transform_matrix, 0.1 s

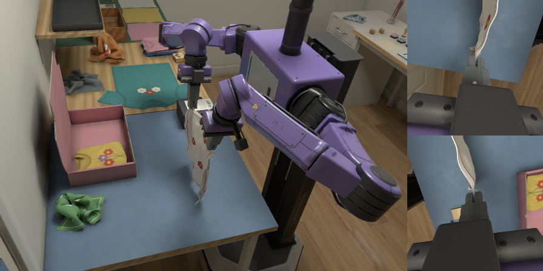R 350 -9 281, 11 29 -95, 99 -2 10, 2. L 354 183 281, 9 -30 -95, -99 2 -10, 2. Base. Camera 631 825 896, -28 -71 -64, -95 31 7
right matrix: -0.007 0.994 0.105 0.350 0.956 -0.024 0.294 -0.009 0.295 0.103 -0.950 0.281; gripper: 0.002
left matrix: -0.052 -0.995 0.089 0.354 -0.954 0.023 -0.298 0.183 0.294 -0.100 -0.950 0.281; gripper: 0.002
base: 0.000 0.000 0.000

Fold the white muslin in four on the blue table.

right matrix: -0.007 0.994 0.105 0.350 0.956 -0.025 0.294 -0.009 0.295 0.103 -0.950 0.281; gripper: 0.005
left matrix: -0.051 -0.995 0.090 0.354 -0.954 0.022 -0.298 0.183 0.295 -0.101 -0.950 0.281; gripper: 0.000
